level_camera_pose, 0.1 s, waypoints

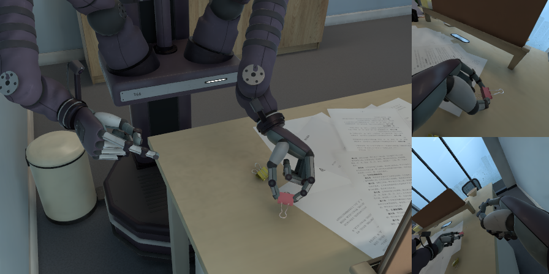R -110 456 645, 94 31 11, 13 -2 -99, 0, tips 34 89 105, 29 118 140, 6 32 67, -9 29 61, -21 30 56. L 173 581 616, -17 69 -70, -97 -1 23, 10, tips 16 -22 139, 17 -59 140, 7 -35 74, -9 -33 64, -22 -33 58. Camera 633, 0 57 82, 100 0 0
R472614411594531511513498401000t500500500i500500500m500500500r500500500l500500500 L543645404483569430403499523010t500500500i500500500m500500500r500500500l500500500

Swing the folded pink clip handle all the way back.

R494626408590530532534499406000t501500500m500499500 L541635404459559431413498550000t500489498i499511496m500500494r500499495l500499497
